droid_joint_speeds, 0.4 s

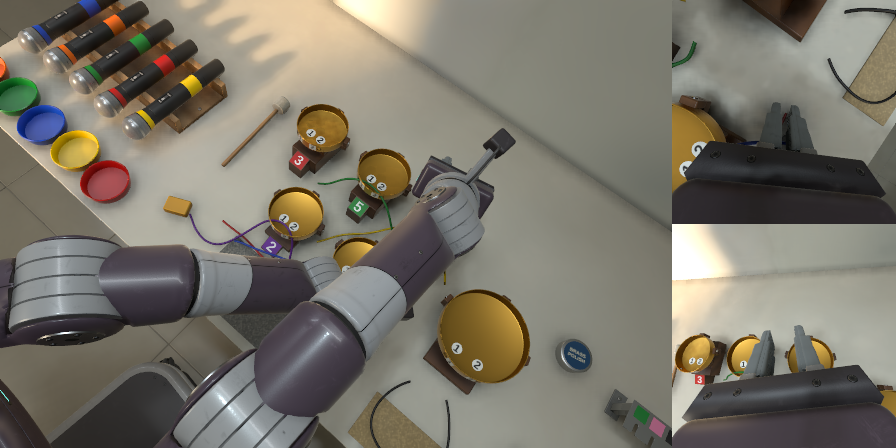R joints -1 73 -12 43 26 29 147, 805 -127 203, 73 23 -64, 30 -95 0, 30. L joints -34 75 -4 54 22 33 137, 571 -205 17, 21 -38 -90, -87 -49 0, 13. Torso joints 665. Camera 401 -199 749, 34 22 -91, 71 -69 10

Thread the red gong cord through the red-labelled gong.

[0.00, 0.01, 0.00, -0.01, 0.00, 0.00, 0.00, 0.68, 0.00, 0.01, 0.00, -0.01, 0.00, 0.00, 0.00, 1.00, 0.000]
